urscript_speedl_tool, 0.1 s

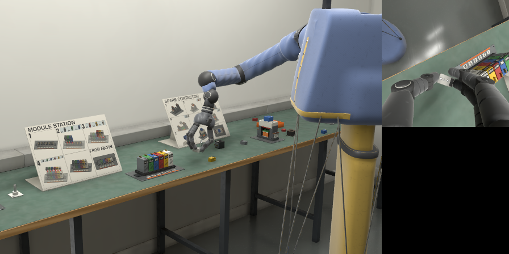R 42 742 2445, -24 92 -29, -94 -30 -17, 23, tips 0 -25 176, 15 16 176, -15 27 178. Base. Camera 853, 0 25 97, 100 -1 0

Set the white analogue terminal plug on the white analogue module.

speedl(in_tool([-0.005, 0.035, -0.030, -0.38, -0.35, -0.49]), a=5)
rq_move(241)
set_thumb([0.000, -0.011, 0.002])
set_index([0.000, 0.000, 0.000])
set_middle([0.000, 0.015, 0.003])
set_base([0.000, 0.000, 0.00])
